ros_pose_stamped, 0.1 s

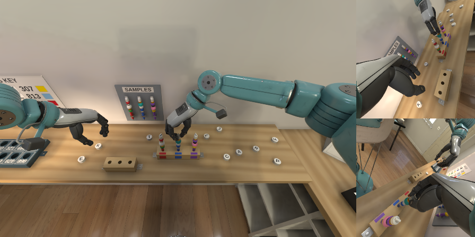R 454 -3 140, 0 -2 -100, -25 97 -2, 5, tips 15 37 123, 24 58 125, 6 56 124. L 410 264 188, 0 0 -100, -82 58 0, 30, tips 15 -24 125, 24 -69 125, 6 -69 125. Base. Head 0 45. Camera 135 0 548, 71 0 -71, 0 -100 0
right_pose: {position: {x: 0.4537, y: -0.0030, z: 0.1404}, orientation: {x: -0.128, y: 0.992, z: -0.008, w: 0.001}}
right_gripper: {position: 0.0049}
right_thumb: {thumb_x: 0.0148, thumb_y: 0.0372, thumb_z: 0.1232}
right_index: {index_x: 0.0241, index_y: 0.0579, index_z: 0.1248}
right_middle: {middle_x: 0.0063, middle_y: 0.0562, middle_z: 0.1242}
left_pose: {position: {x: 0.4100, y: 0.2640, z: 0.1878}, orientation: {x: -0.459, y: 0.888, z: 0.001, w: 0.001}}
left_gripper: {position: 0.0303}
left_thumb: {thumb_x: 0.0153, thumb_y: -0.0241, thumb_z: 0.1247}
left_index: {index_x: 0.0237, index_y: -0.0694, index_z: 0.1253}
left_middle: {middle_x: 0.0060, middle_y: -0.0694, middle_z: 0.1253}
base: {forward: 0.0000, left: 0.0000, turn_left: 0.000}
head: {pan: 0.000, tilt: 0.785}

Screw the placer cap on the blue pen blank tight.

right_pose: {position: {x: 0.4536, y: -0.0028, z: 0.1404}, orientation: {x: 0.068, y: 0.998, z: -0.004, w: 0.000}}
right_gripper: {position: 0.0000}
right_thumb: {thumb_x: 0.0168, thumb_y: 0.0474, thumb_z: 0.1196}
right_index: {index_x: 0.0221, index_y: 0.0509, index_z: 0.1228}
right_middle: {middle_x: 0.0063, middle_y: 0.0502, middle_z: 0.1221}
left_pose: {position: {x: 0.4099, y: 0.2644, z: 0.1875}, orientation: {x: -0.459, y: 0.888, z: 0.001, w: 0.001}}
left_gripper: {position: 0.0305}
left_thumb: {thumb_x: 0.0156, thumb_y: -0.0239, thumb_z: 0.1247}
left_index: {index_x: 0.0237, index_y: -0.0688, index_z: 0.1253}
left_middle: {middle_x: 0.0060, middle_y: -0.0695, middle_z: 0.1253}
base: {forward: -0.0001, left: 0.0000, turn_left: 0.000}
